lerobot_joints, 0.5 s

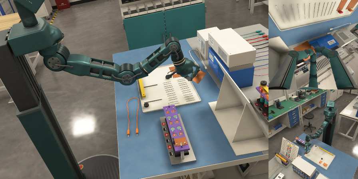R joints 16 58 66 -5 -109 -59, 722 -120 147, 64 31 -70, 44 60 67, 2, tips 0 -7 150, 12 7 153, -7 4 150. Torso joints 582. Base. Camera 202 -1139 880, 15 81 -57, 94 -29 -18
{"j1.pos": 15.9, "j2.pos": 57.5, "j3.pos": 65.6, "j4.pos": -5.0, "j5.pos": -109.0, "j6.pos": -58.8, "grip.pos": 1, "thumb_x.pos": 0.0, "thumb_y.pos": -6.7, "thumb_z.pos": 149.8, "index_x.pos": 11.7, "index_y.pos": 6.7, "index_z.pos": 153.0, "middle_x.pos": -6.6, "middle_y.pos": 3.8, "middle_z.pos": 149.9, "t1.pos": 582.0, "forward.pos": 0.0, "left.pos": 0.0, "turn_left.pos": 0.0}

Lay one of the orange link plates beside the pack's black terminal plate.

{"j1.pos": 18.4, "j2.pos": 57.4, "j3.pos": 67.0, "j4.pos": -6.7, "j5.pos": -109.2, "j6.pos": -68.5, "grip.pos": 0, "thumb_x.pos": 1.0, "thumb_y.pos": 0.3, "thumb_z.pos": 145.8, "index_x.pos": -8.3, "index_y.pos": -6.3, "index_z.pos": 140.0, "middle_x.pos": 3.4, "middle_y.pos": 1.8, "middle_z.pos": 144.9, "t1.pos": 582.0, "forward.pos": 0.0, "left.pos": 0.0, "turn_left.pos": 0.0}
